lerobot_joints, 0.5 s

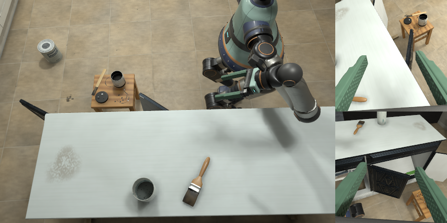R joints 95 38 -23 123 -74 88 29, 301 -61 1187, 36 81 -46, 92 -40 2, 80. L joints 91 116 -31 113 -56 94 -10, 260 435 1127, 73 -19 -66, -36 -93 -12, 80. Torso joints 202. Camera 443 851 1892, 2 -39 -92, -100 2 -3
{"right_j1.pos": 95.1, "right_j2.pos": 38.1, "right_j3.pos": -23.3, "right_j4.pos": 122.5, "right_j5.pos": -74.2, "right_j6.pos": 88.4, "right_j7.pos": 28.9, "right_grip.pos": 100, "left_j1.pos": 91.3, "left_j2.pos": 115.7, "left_j3.pos": -31.4, "left_j4.pos": 113.1, "left_j5.pos": -56.1, "left_j6.pos": 94.0, "left_j7.pos": -9.9, "left_grip.pos": 100, "t1.pos": 201.6}

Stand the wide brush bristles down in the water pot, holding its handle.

{"right_j1.pos": 95.1, "right_j2.pos": 38.0, "right_j3.pos": -23.4, "right_j4.pos": 122.5, "right_j5.pos": -74.2, "right_j6.pos": 88.4, "right_j7.pos": 28.9, "right_grip.pos": 100, "left_j1.pos": 94.3, "left_j2.pos": 118.4, "left_j3.pos": -41.3, "left_j4.pos": 114.5, "left_j5.pos": -63.5, "left_j6.pos": 95.5, "left_j7.pos": -34.3, "left_grip.pos": 100, "t1.pos": 201.6}
